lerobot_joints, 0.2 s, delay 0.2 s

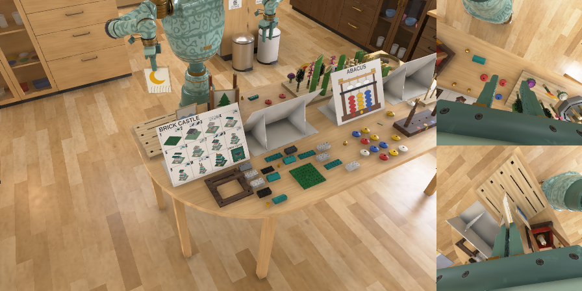R joints 78 77 -55 96 143 -140 15, 406 -488 429, 1 1 -100, -83 56 -1, 4. L joints 75 63 -71 123 125 -120 99, 376 277 330, 0 0 -100, 1 100 0, 40. Torso joints 429. Base. Camera 1681 -1052 1209, -59 42 -69, 60 80 -2
{"right_j1.pos": 77.7, "right_j2.pos": 77.1, "right_j3.pos": -55.1, "right_j4.pos": 95.5, "right_j5.pos": 142.7, "right_j6.pos": -140.4, "right_j7.pos": 15.3, "right_grip.pos": 4, "left_j1.pos": 75.1, "left_j2.pos": 62.9, "left_j3.pos": -70.7, "left_j4.pos": 123.4, "left_j5.pos": 125.5, "left_j6.pos": -119.7, "left_j7.pos": 99.0, "left_grip.pos": 37, "t1.pos": 429.0, "forward.pos": 0.0, "left.pos": 0.0, "turn_left.pos": 0.0}

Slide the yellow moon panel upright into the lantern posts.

{"right_j1.pos": 89.2, "right_j2.pos": 68.1, "right_j3.pos": -65.9, "right_j4.pos": 101.9, "right_j5.pos": 147.6, "right_j6.pos": -140.9, "right_j7.pos": 53.8, "right_grip.pos": 0, "left_j1.pos": 75.1, "left_j2.pos": 63.0, "left_j3.pos": -70.7, "left_j4.pos": 123.4, "left_j5.pos": 125.5, "left_j6.pos": -119.7, "left_j7.pos": 99.0, "left_grip.pos": 37, "t1.pos": 429.0, "forward.pos": 0.0, "left.pos": 0.2, "turn_left.pos": 0.0}
